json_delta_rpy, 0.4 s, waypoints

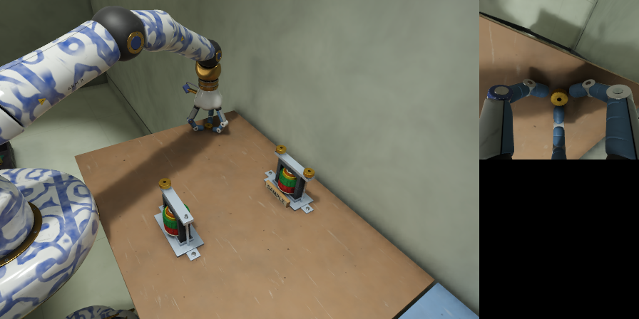R 627 267 852, 0 -1 -100, 99 -13 0, 35, tips 0 -26 132, 22 13 133, -22 13 133. Base. Camera 216 -487 1430, 45 63 -64, 84 -54 6

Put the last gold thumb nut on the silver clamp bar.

{"arm": {"position": {"x": -0.1, "y": -0.2, "z": 0.0}, "grip": 0.17, "thumb": {"thumb_x": 0.0, "thumb_y": 6.0, "thumb_z": 0.0}, "index": {"index_x": -4.0, "index_y": -2.0, "index_z": 0.0}, "middle": {"middle_x": 5.0, "middle_y": -2.0, "middle_z": 0.0}}, "base": {"forward": 0.0, "left": -0.1, "turn_left": 0.0}}
